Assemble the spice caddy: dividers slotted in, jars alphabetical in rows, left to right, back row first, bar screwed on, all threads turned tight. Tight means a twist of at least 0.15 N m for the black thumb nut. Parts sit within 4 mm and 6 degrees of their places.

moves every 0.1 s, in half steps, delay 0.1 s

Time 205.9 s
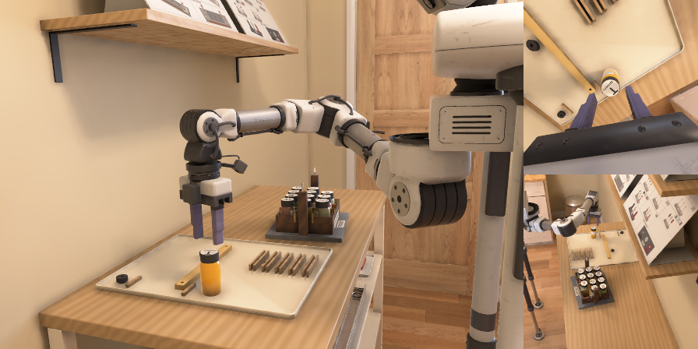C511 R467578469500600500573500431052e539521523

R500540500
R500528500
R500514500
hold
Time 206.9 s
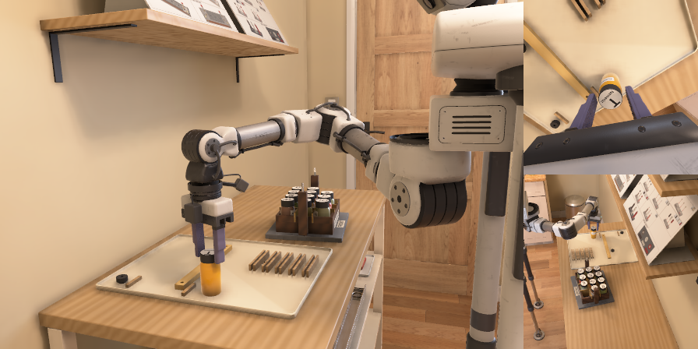C511 R467587469500600500572500431048e538524524

R500500500500500500460
hold
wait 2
R500476500
R500450503
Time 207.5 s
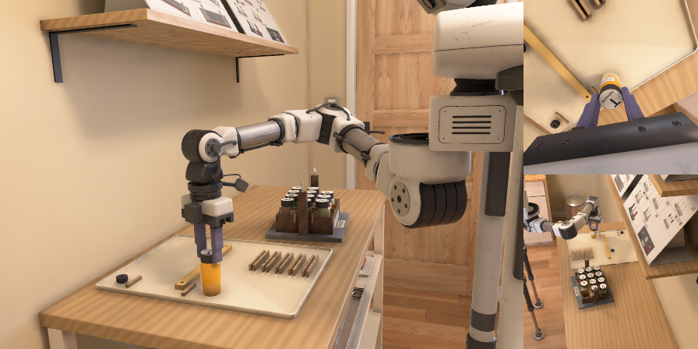C511 R467587469500600500572500431038e538524524

R503432516
R510432534500502500500
R518446563500504500500
R529466588500506500500
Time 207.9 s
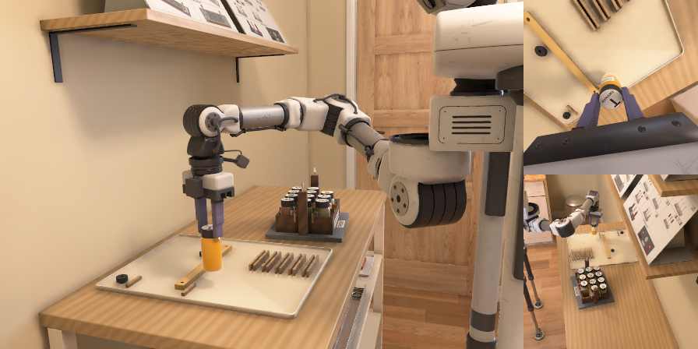C511 R468574474500600500572500430038e542519524

R535478601500506500500
R537482604500506500500
R540482605502506499500
R542482603502506499500
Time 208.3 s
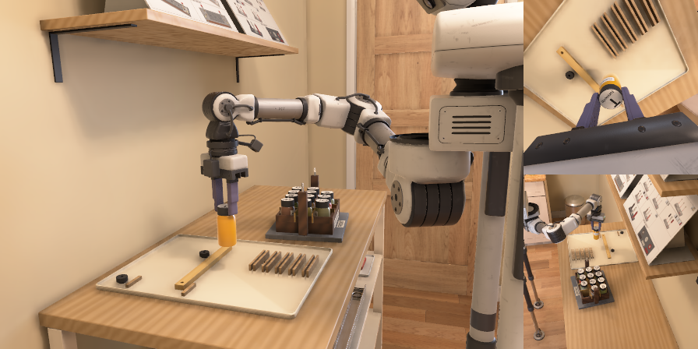C511 R475569495500600500568500427038e558520528

R543480602500508500500
R546482599500508500500
R551482598500506500500
R553480599500506500500
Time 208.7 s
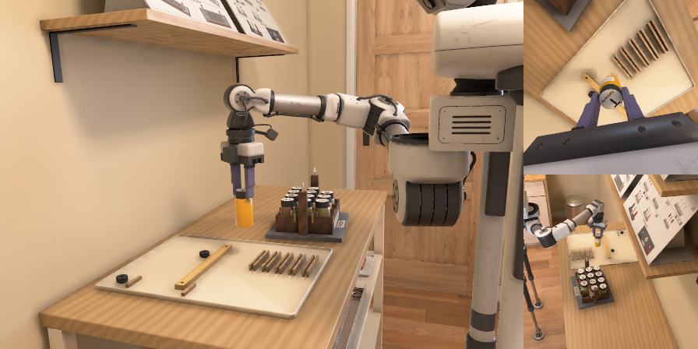C511 R485565517500600500565500424038e572522529

R555480597502508499500
R558482595502508499500
R561482592500506500500
R563482591500506500500
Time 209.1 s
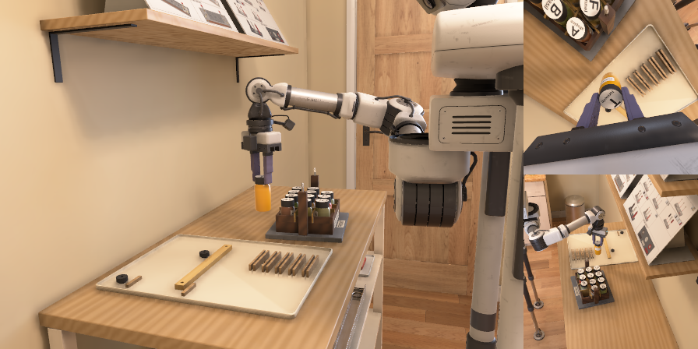C511 R497561538500600500561500420038e583523529

R564484590500506500500
R567488590500508500500
R570492587502508499500
R573498585502506499500e534486485
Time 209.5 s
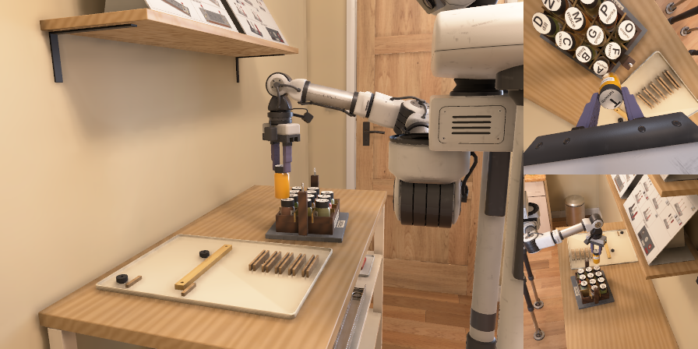C511 R511558557500600499557500418038e592524527

R576500582500506500500e533476480
R578498581500508500500
R579498580501508502500
R581500578503506500500
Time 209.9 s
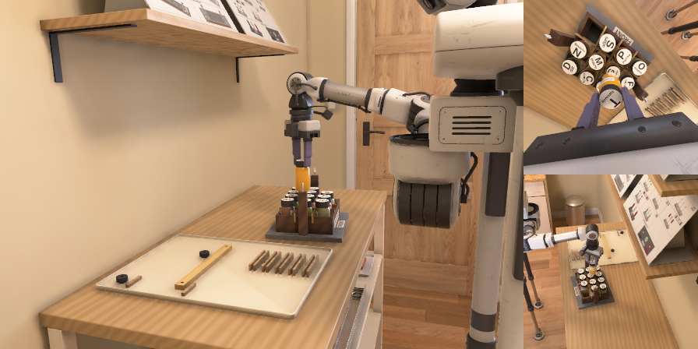C511 R527558574500600499552499415038e598522524

R583500574502506499500
R578498565500506500500
R561500551500504500500
R542502535502504499500
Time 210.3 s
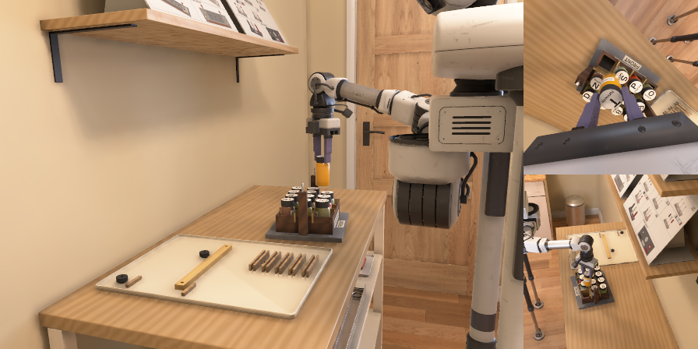C511 R544558589499600499549500413038e601523524

R520502517
R507500505
R500498500
hold
hold
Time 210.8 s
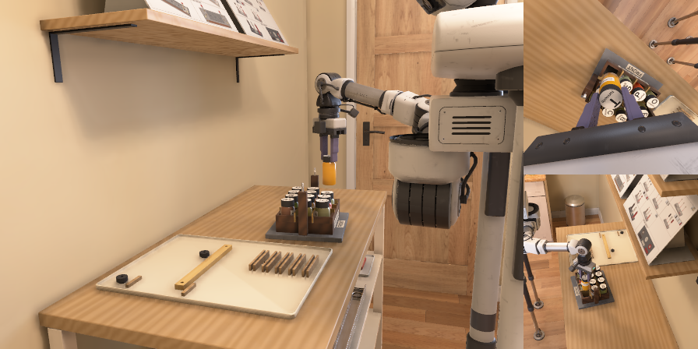C511 R548559593500600500547500412038e601524524

hold
R499520498
R497542500
R498552501
R500548500
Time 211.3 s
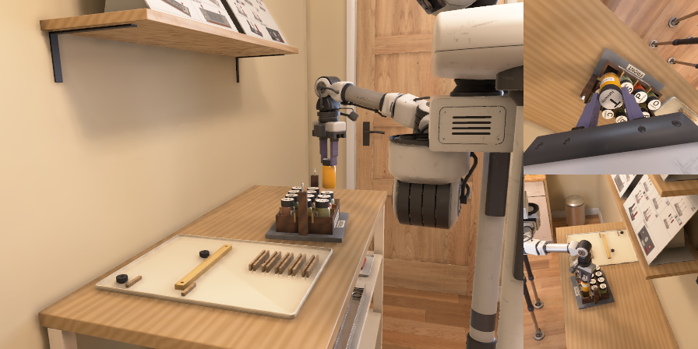C511 R547563593500600500548500412038e602526524

R502548499
R500552500
R500558500
R500560500
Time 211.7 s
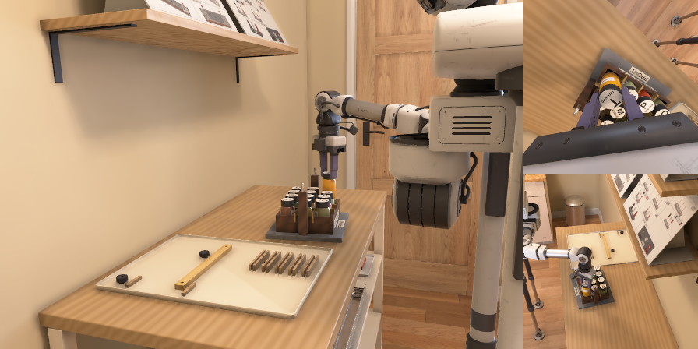C511 R547574593500600500548500412038e605531524

R500548500
R500532500
R500518500
R500510500
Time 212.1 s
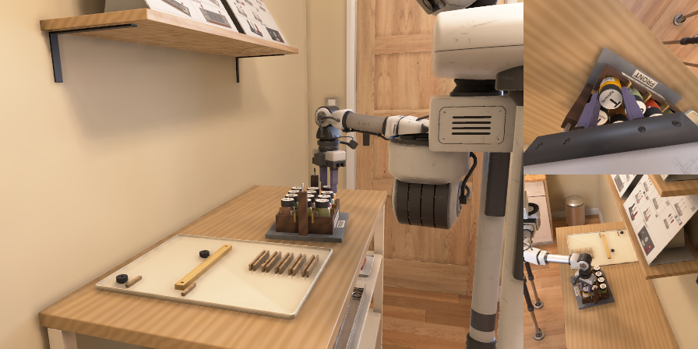C511 R547584593500600500548500412038e606536525

hold
hold
R500500500
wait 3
R500500500500500500514
hold
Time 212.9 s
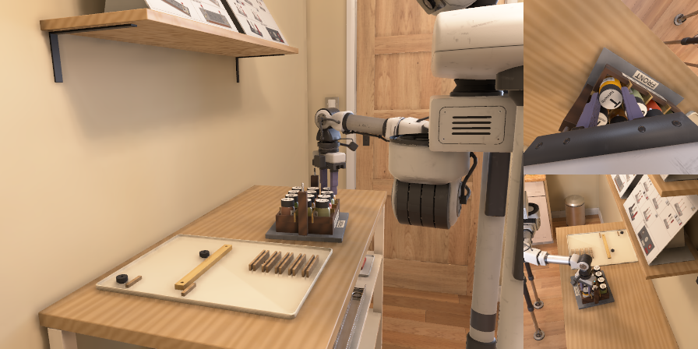C511 R547585593500600500548500412038e606536525

hold
hold
hold
hold
R500478500500500500482
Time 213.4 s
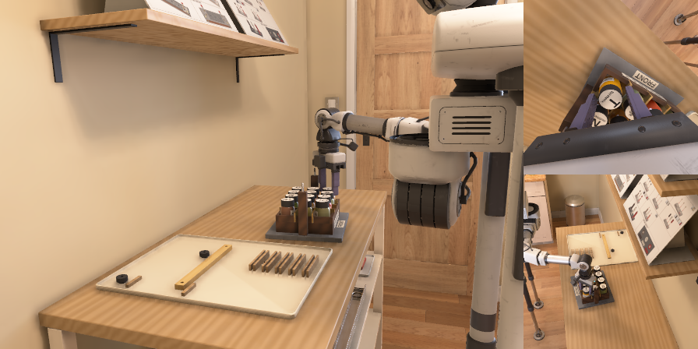C511 R547585593500600500548500412052e606536525

R500452500
R499422498
R495410494500498500500
R481422477500496500500
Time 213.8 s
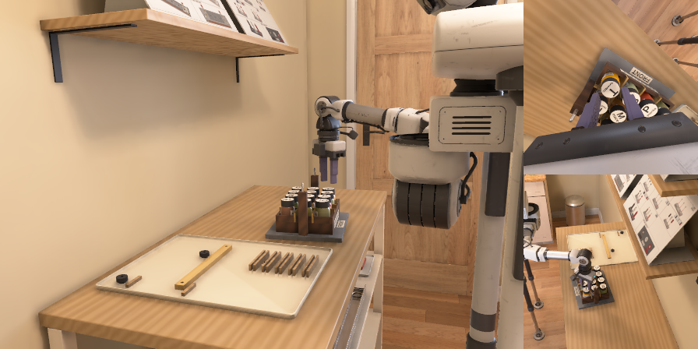C511 R547573593500600500548500412034e605532524

R463448458500492500500
R444472440500488500500
R432488424499484498500
R425496416499482498500
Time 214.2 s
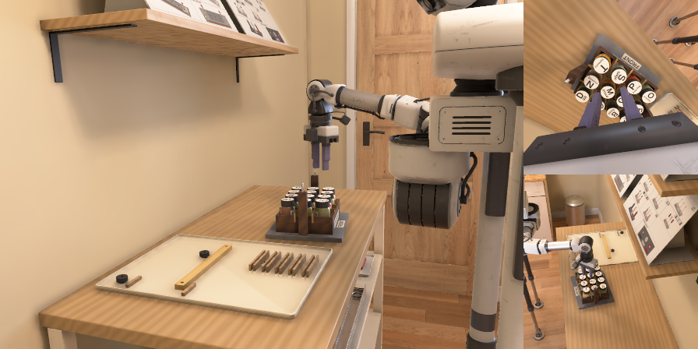C511 R538563583500600501554501416034e604526523

R425498416498482501500
R425498416498484501500
R424498418498484501500
R424504418500484500500
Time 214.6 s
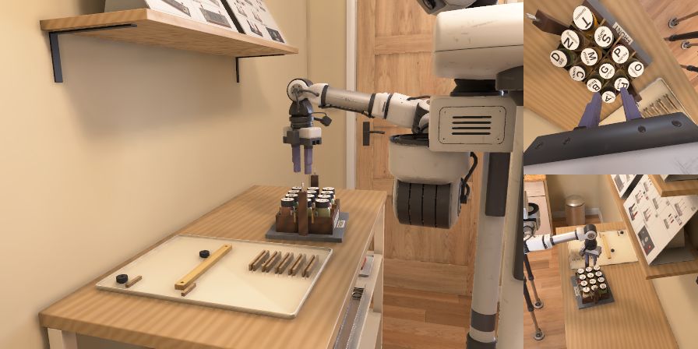C511 R522562565500600500564500423034e601524524

R424510418500482500500
R427518418498482501500
R428526420498484501500
R429532421500486500500
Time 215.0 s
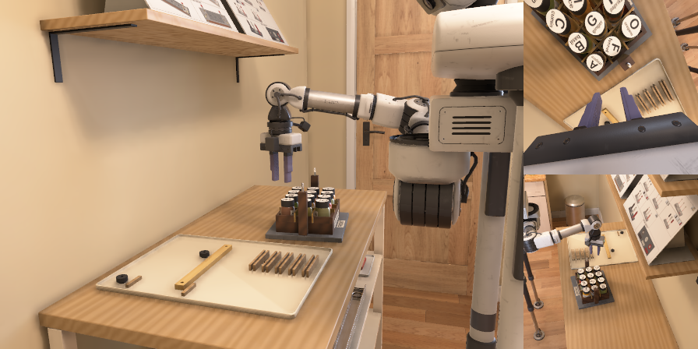C511 R507565547500600500573500432034e594523526

R428534422499484498500
R428534422497484500500
R429534421498484501500
R429534421501484502500
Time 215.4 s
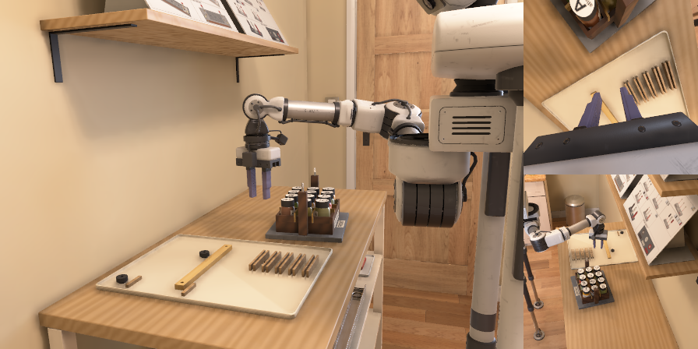C511 R491572531500600500580499440034e583525529

R428534420500484500500
R426534421500484500500
R428534422498484501500
R429534421498484501500
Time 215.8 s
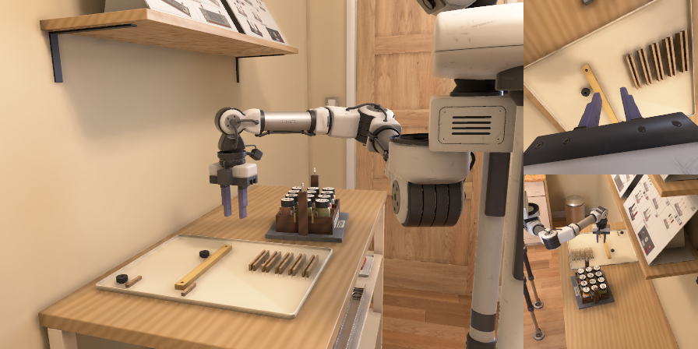C511 R476580514501600500587500450034e567527531

R429534421498484501500
R429532424501484502500
R434530430501486502500
R449524441500488500500
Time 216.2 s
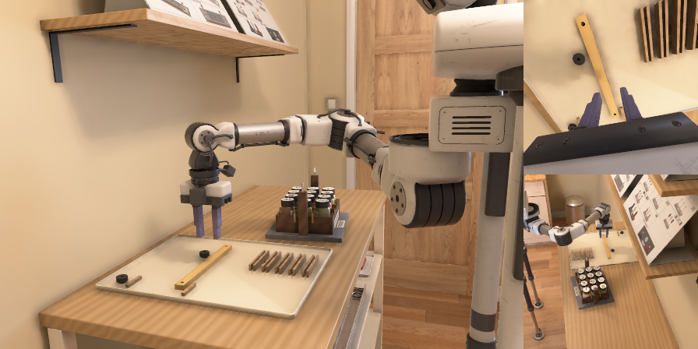C511 R461587497500600500592500461034e548529529

R465516461498492501500
R482508481
hold
R500500500500500500500
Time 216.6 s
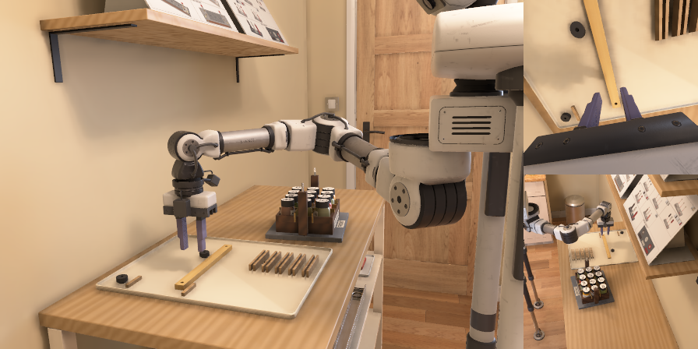C511 R455590490500600500594500465034e538531526

hold
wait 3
R500516500
R500534500
R500550500
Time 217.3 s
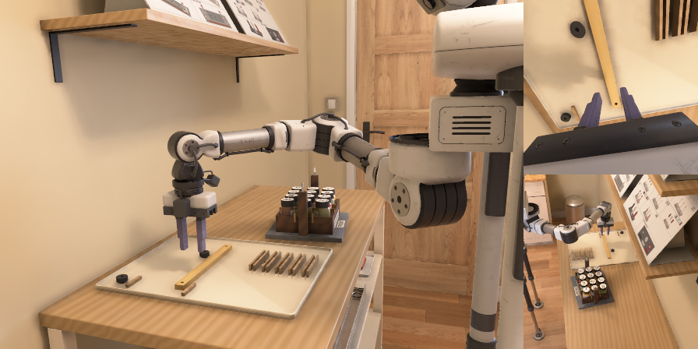C511 R455591490500600500594500465034e538532526

R500556500
R502548499
R502536499
R500522500
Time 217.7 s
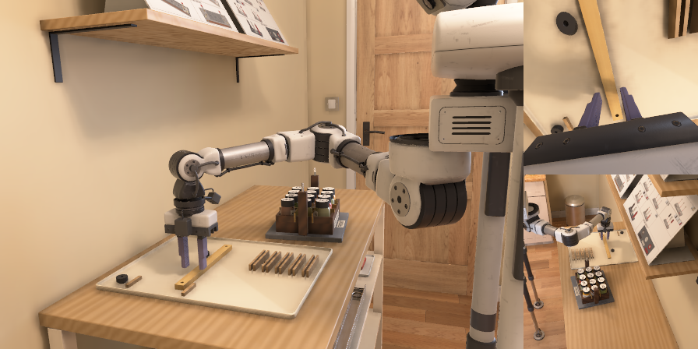C511 R455601490500600500594500465034e537537527

R498512501
R498506501
R500504500
hold
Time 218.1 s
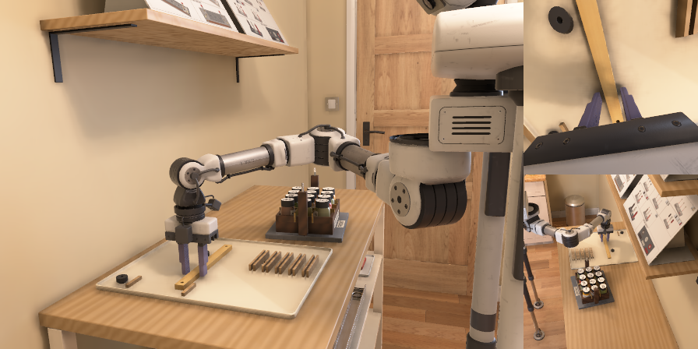C511 R455605490500600500594500465034e537538527

R500502500
hold
hold
R500500500500500500466
